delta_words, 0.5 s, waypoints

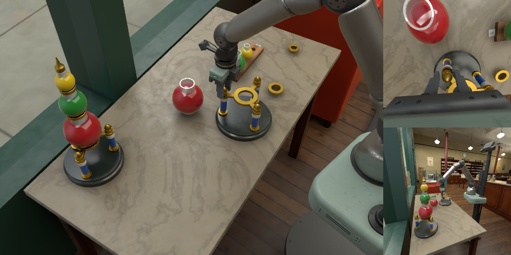R 79 947 940, -1 100 0, 59 0 81, 34. Base. Camera 1085, -2 77 64, 100 3 0

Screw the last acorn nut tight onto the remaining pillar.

R right 0 ccw 61 tipright 1 B500500500
